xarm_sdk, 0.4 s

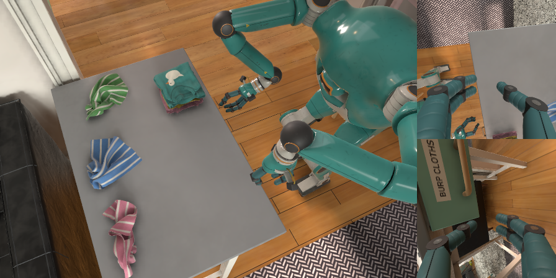R 441 -222 592, 82 -10 -56, -55 8 -83, 32, tips 0 -25 146, 12 24 146, -12 24 147. L 548 236 882, 10 -2 -99, 98 -17 10, 35, tips 0 27 145, 12 -25 146, -12 -25 147. Base. Camera 863 489 1740, -22 -45 -87, -91 41 2
right.set_servo_cartesian([440.7, -222.5, 592.3, -124.0, 0.6, -97.6])
right.set_gripper_position(219)
right.move_thumb(0.0, -25.3, 145.7)
right.move_index(11.5, 24.3, 146.5)
right.move_middle(-11.5, 24.2, 146.6)
left.set_servo_cartesian([548.0, 235.9, 881.8, 174.1, 0.2, 80.4])
left.set_gripper_position(233)
left.move_thumb(0.0, 26.7, 145.5)
left.move_index(11.5, -24.9, 146.3)
left.move_middle(-11.5, -25.2, 146.7)
base.move(0.0, 0.0, 0.0)

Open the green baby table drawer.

right.set_servo_cartesian([440.1, -296.4, 590.7, -113.6, 0.3, -90.1])
right.move_thumb(0.0, -25.2, 145.0)
right.move_index(11.5, 24.2, 147.2)
right.move_middle(-11.5, 24.0, 147.3)
left.set_servo_cartesian([547.9, 238.5, 888.4, 178.6, -0.2, 89.7])
left.set_gripper_position(232)
left.move_thumb(0.0, 26.5, 145.4)
left.move_index(11.5, -24.8, 146.3)
left.move_middle(-11.5, -25.1, 146.8)
base.move(0.2, -0.2, 0.0)
